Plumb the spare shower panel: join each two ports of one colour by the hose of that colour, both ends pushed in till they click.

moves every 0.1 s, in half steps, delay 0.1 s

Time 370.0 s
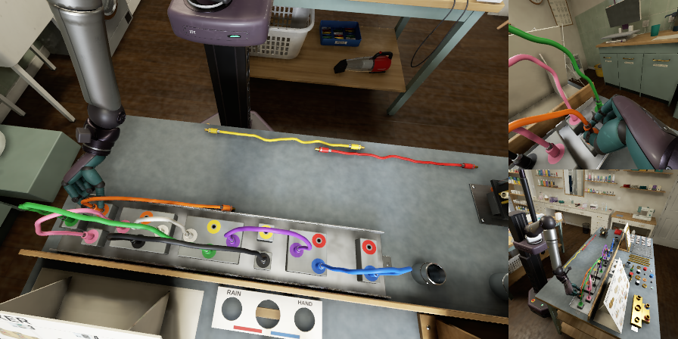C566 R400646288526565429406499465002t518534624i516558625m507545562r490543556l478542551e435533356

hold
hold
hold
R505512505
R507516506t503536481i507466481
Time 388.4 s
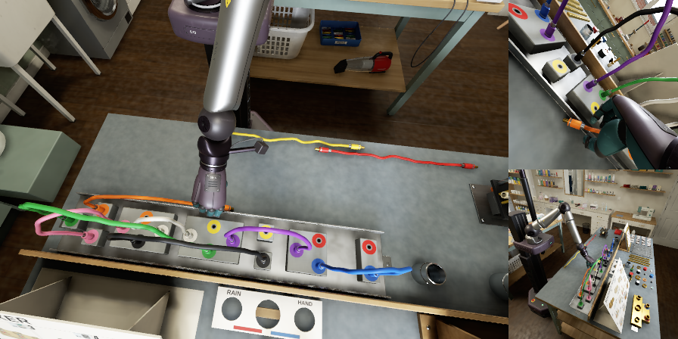C566 R476650290479598500502500400012t515527624i515566625m506544574r490540566l479539560e507527363

R500508502
R498506502
hold
hold
hold
Rt500506500i500495500
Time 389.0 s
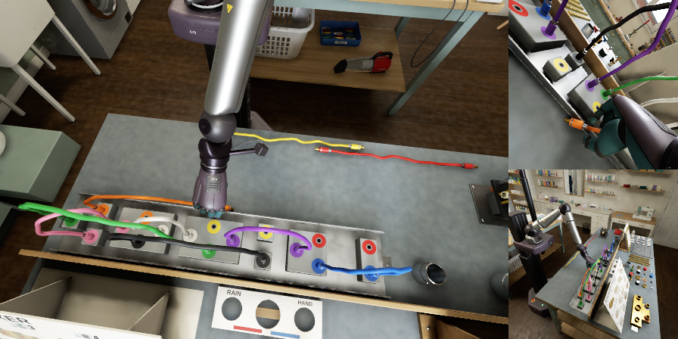C566 R476652290479598500502500400012t515527624i515566625m506544574r490540566l479539560e508529362

hold
Rt500506500i500494500
Rt500505500i500494500
Rt500504500i501494500
Rt500505500i501494500
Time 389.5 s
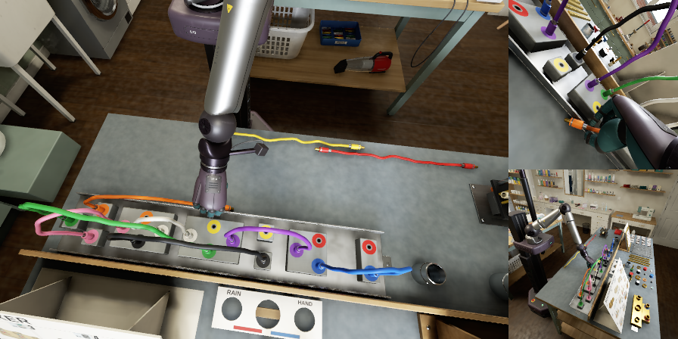C566 R476652290479598500502500400001t515535625i516559626m506544574r490540566l479539560e508529362

Rt500505500i501494500
Rt500506499i501493499
Rt500508499i501492498
Ri501494499l500500499
Rt501516495i502484495m500500498r500500498l500500498
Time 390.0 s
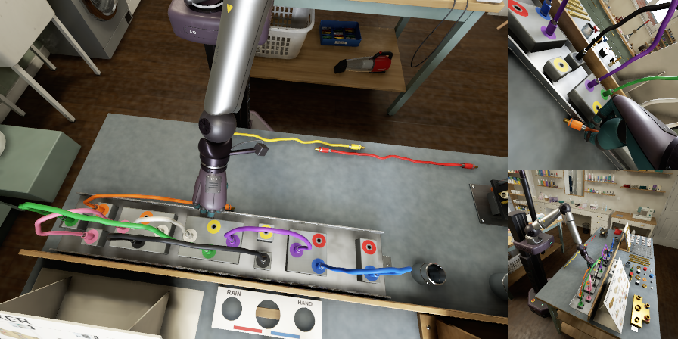C566 R476652290479598500502500400000t515536626i516556627m506544574r490540566l479539560e508529362

Rt503527489i505473488m500500497r500500497l501500497
Rt504535484i507467483m500500497
Rm500500497r500500497l501501497
Rm500500497r500500497
Rm500500497l501500498
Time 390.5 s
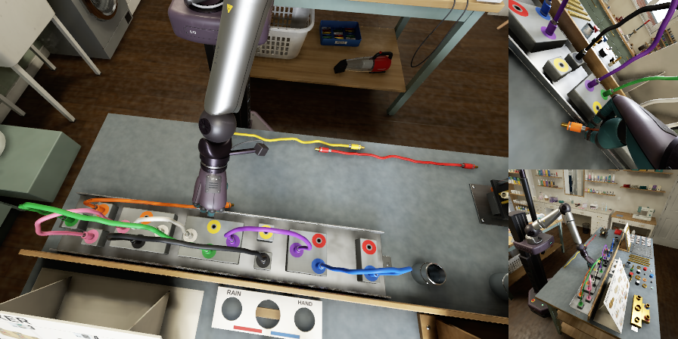C566 R476652290479598500502500400000t515536626i516555626m506544570r490540563l479539556e508529362

Rm500500497r500500497l500500498
Rm500500497l500500498
Rm500500497r500500497l500500498
Rm500500497r499501497l500501498
Rm500500497
Rm500501498
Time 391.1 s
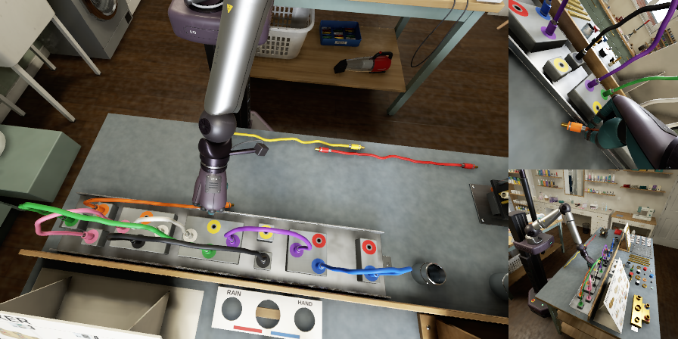C566 R476652290479598500502500400000t515536626i516555626m506544565r490541558l479540552e508529362

R499496504r500501499l500501499
R497474512m500501499
R494454525r500501499l500501499
R486452562r500501499
R478466597500498500500e526462549
R476484615500484500500r500501499
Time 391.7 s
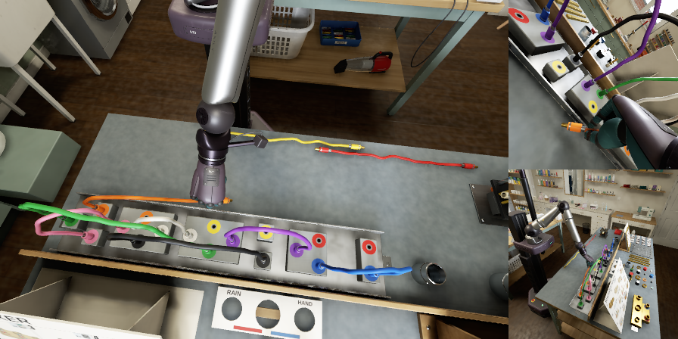C566 R475646294479598500502500400000t515536626i516555626m506545563r490542556l478542551e507523366

R476494614500470500500
R477498601500460500500
R479500590500454500500
R481502582500452498500
R484508578500452498500e476508478
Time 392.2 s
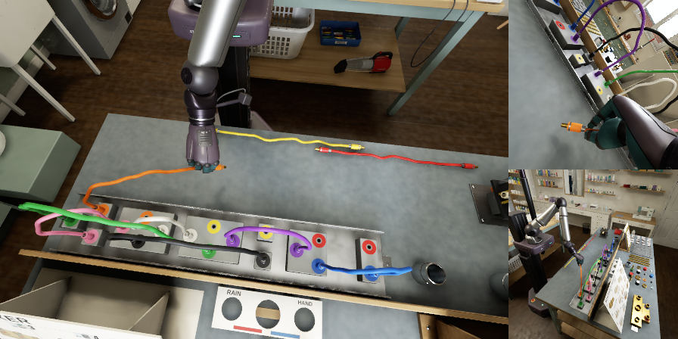C566 R470644317479598495523500403000t515536626i516555626m506545563r490543556l478542551e509519372

R484528568500454498500
R487550555502458500500
R492562535502472500500
R496560518
R496550507500494498500
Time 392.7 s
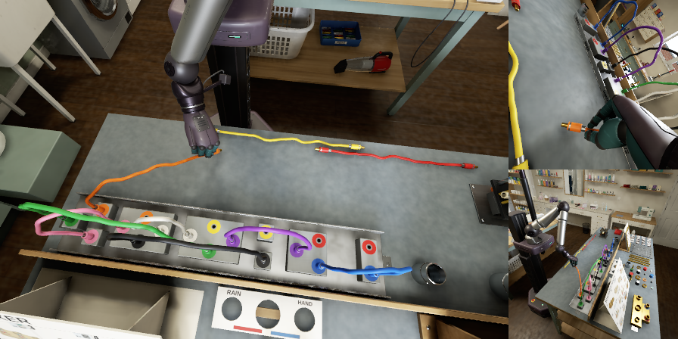C566 R468651329482598489553500415000t515536626i516555626m506545563r490543556l478542551e506526363

R497538503
R498524502
hold
hold
hold
